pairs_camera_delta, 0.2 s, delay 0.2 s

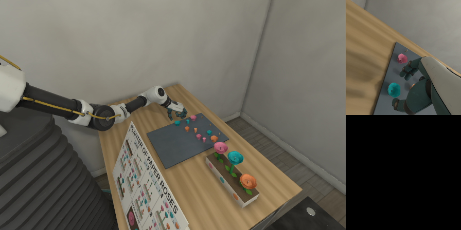R 23 14 972, 5 77 63, 96 -21 19, 49, tips 15 15 124, 24 79 125, 7 79 125, -10 41 66, -22 39 59. Base. Camera 697, -5 -77 -63

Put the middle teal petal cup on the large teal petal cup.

position x=+2 y=+23 z=+18 grip=-5 thumb thumb_x=+0 thumb_y=+4 thumb_z=+0 index index_x=+0 index_y=-3 index_z=+0 middle middle_x=+0 middle_y=-3 middle_z=+0 ring ring_x=+0 ring_y=+0 ring_z=-1 little little_x=+0 little_y=+0 little_z=+0 | base forward=+0 left=+0 turn_left=+0.0
